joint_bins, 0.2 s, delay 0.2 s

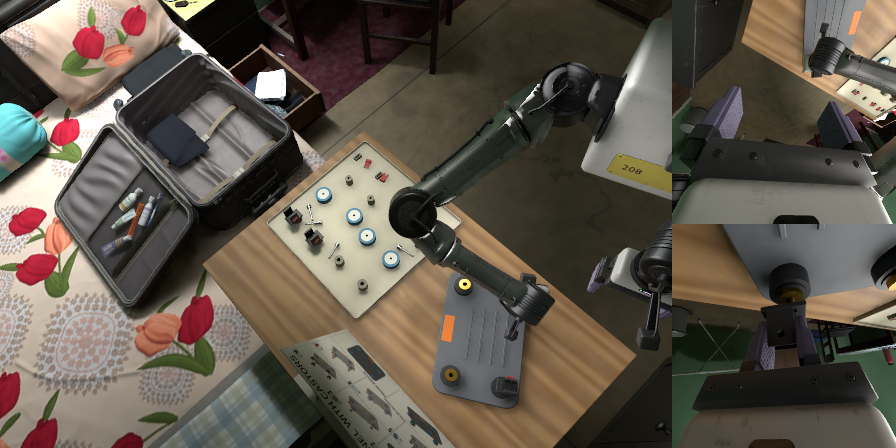R joints 68 35 -111 114 86 -79 -115, 289 -152 86, -47 -12 -87, 26 -97 0, 27. L joints 106 16 -83 114 109 -94 100, 368 -18 465, 0 0 -100, 0 -100 0, 94. Torso joints 462. Base. Camera 753 -222 1299, -31 -33 -89, -48 87 -15

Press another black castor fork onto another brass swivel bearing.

127 128 127 126 127 129 127 1 128 128 128 128 128 128 128 255 128 128 128 128
